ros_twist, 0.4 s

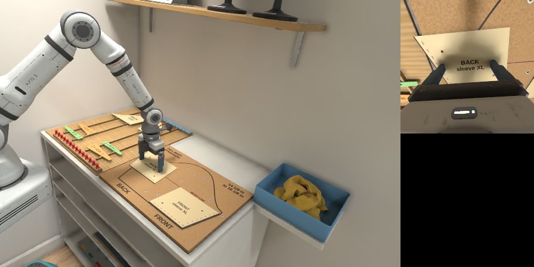R 459 -314 31, 0 0 -100, -34 -94 0, 110. Base. Camera -355 -787 665, 85 28 -45, 36 -93 10

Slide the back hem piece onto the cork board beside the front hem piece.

twist: {linear: {x: -0.010, y: -0.001, z: 0.000}, angular: {x: 0.00, y: 0.00, z: 0.00}}
gripper: {position: 0.110}
cmd_vel: {linear: {x: 0.000, y: 0.000}, angular: {z: 0.000}}
